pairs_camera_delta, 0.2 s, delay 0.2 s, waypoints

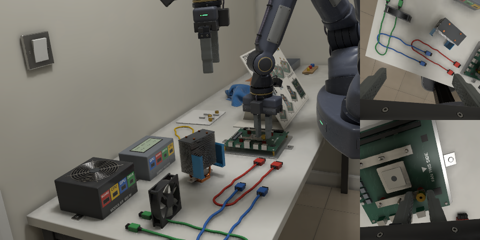R 259 43 1238, 10 95 31, 77 12 -63, 23. L 71 -129 893, 10 95 31, 20 -32 93, 110. Base. Camera 500, -10 -95 -31

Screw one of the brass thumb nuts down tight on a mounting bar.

R: position x=+1 y=+1 z=+0 rotation rx=-4.1 ry=-40.2 rz=-13.1 | L: position x=+0 y=+0 z=+0 rotation rx=+0.0 ry=+0.0 rz=+0.1 | base forward=+0 left=+0 turn_left=+0.0
